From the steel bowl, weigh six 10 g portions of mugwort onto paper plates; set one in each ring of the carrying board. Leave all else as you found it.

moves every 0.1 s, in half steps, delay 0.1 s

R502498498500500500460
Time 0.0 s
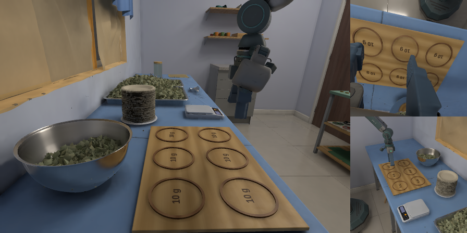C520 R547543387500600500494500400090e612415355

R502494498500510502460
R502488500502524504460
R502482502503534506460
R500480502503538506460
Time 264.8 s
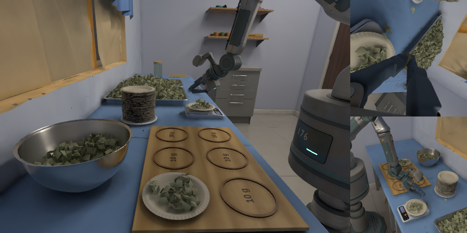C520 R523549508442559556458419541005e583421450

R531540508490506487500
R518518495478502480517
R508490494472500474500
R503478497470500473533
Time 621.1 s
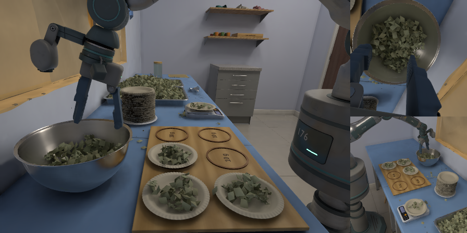C520 R442541363467594494408466482078e549439381

R445564497498464500500
R453566496500468500500
R463574497499474502500
R479578497499484502500
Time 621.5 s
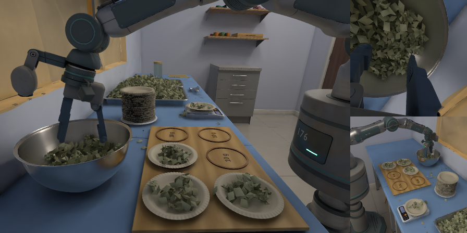C520 R431554362471595487414468461078e540463382

R493574501
R502568501499498502500
R504564500
R506542501
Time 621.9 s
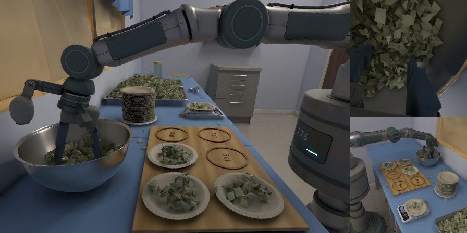C520 R428570362472595485417468455078e538484383

hold
hold
hold
R504500500
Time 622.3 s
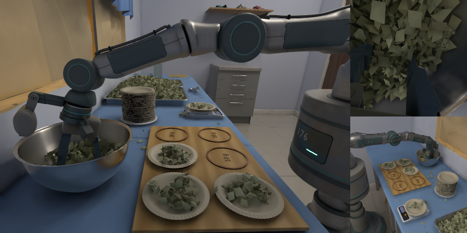C520 R428575362472595484417468455078e538490383

hold
hold
hold
hold
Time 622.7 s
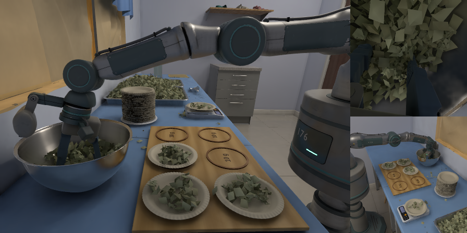C520 R428575362472595485417468455078e538492383

hold
hold
hold
hold
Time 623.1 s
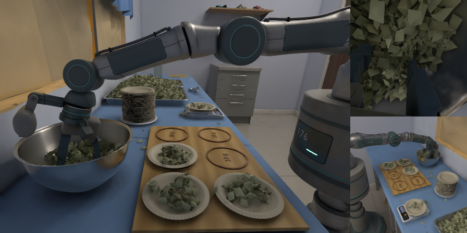C520 R428575362472595484417468455078e538491383

hold
hold
hold
hold
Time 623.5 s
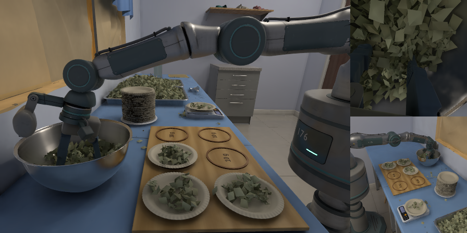C520 R428575362472595484417468455078e538491383

hold
hold
hold
hold
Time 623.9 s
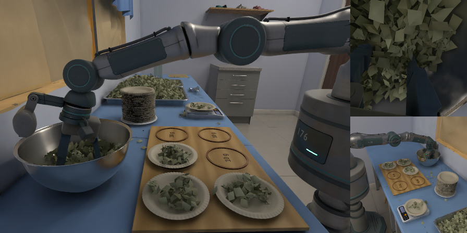C520 R428575362472595484417468455078e538491383

hold
hold
hold
hold
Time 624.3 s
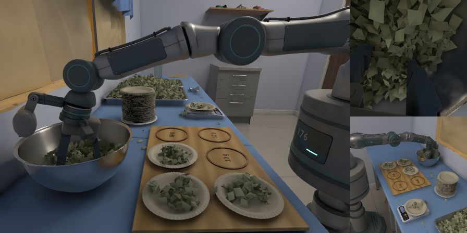C520 R428575362472595484417468455078e538491383

hold
hold
hold
hold
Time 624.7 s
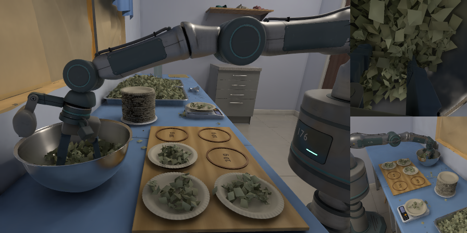C520 R428575362472595484417468455078e538491383

hold
hold
hold
hold
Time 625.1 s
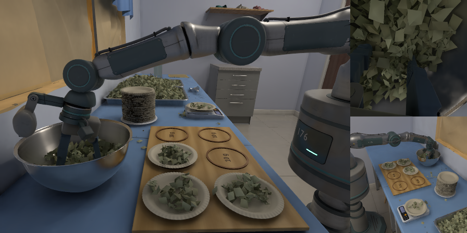C520 R428575362472595484417468455078e538491383

hold
hold
hold
hold
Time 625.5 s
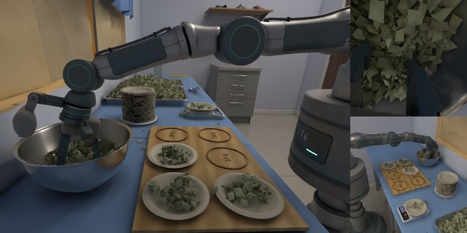C520 R428575362472595484417468455078e538491383

hold
R508496502500500500483
R519496508
R529498513499500502469
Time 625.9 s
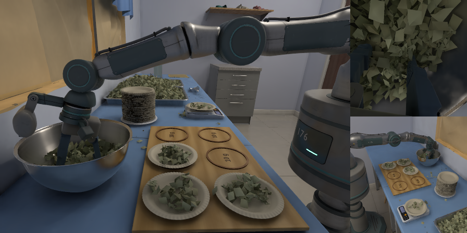C520 R428575362472595485417468455077e538491383

R534496516
R536502517500500500482
R534506516
R533510518500500500481
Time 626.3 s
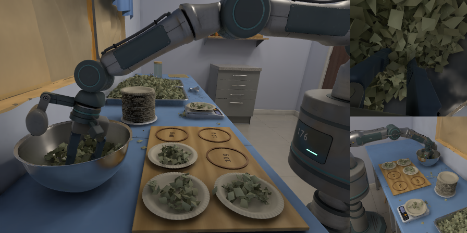C520 R433576364471594484417467455032e538475384

R532512517
R530514516
R520510509
R512504504501500498500
